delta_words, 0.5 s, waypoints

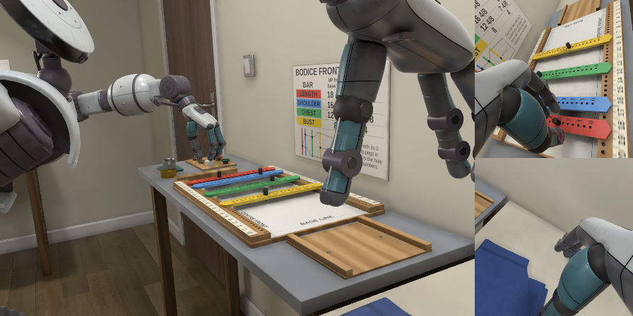R 141 95 348, 0 100 0, 93 0 36, 119, tips 21 -14 152, 30 130 154, 6 130 155. L -120 261 1332, 1 100 1, -87 1 50, 27, tips 21 -34 153, 30 -81 155, 6 -81 154. Camera 363, -1 20 98, 100 6 0

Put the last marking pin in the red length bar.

R right 0 tipaway 0t500500500i500500500 L left 92 up 56 near 2 tipaway 0 open 29t500515500i500486500m500486500
